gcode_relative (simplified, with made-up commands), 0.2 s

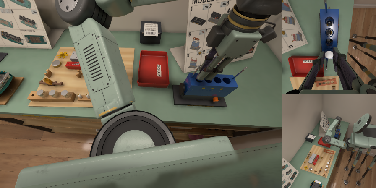R 426 -250 170, 0 0 -100, -98 20 0, 24. Base. Head -8 61. Camera 221 -9 448, 48 -7 -88, -15 -99 0

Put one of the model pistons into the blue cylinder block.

G91 G1 X0.0 Y0.0 Z-1.6 A0.0 B0.0 C0.0 S0.0
